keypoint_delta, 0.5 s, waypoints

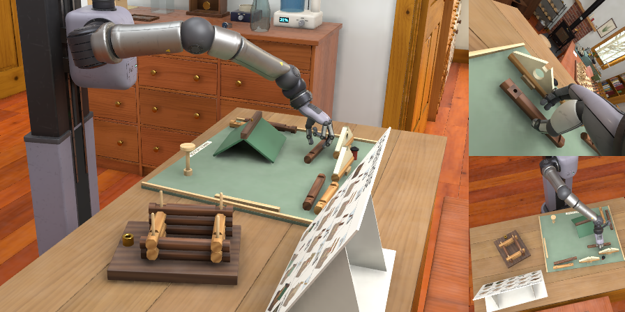R 245 601 1568, 0 100 0, 90 0 -44, 27, tips 12 20 105, 20 59 105, 6 59 106, -8 34 55. Base. Camera 643, 1 38 92, 100 -2 0

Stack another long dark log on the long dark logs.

R500521500501500500501500500t500500500i500500500m500500500r500500499 B500500500
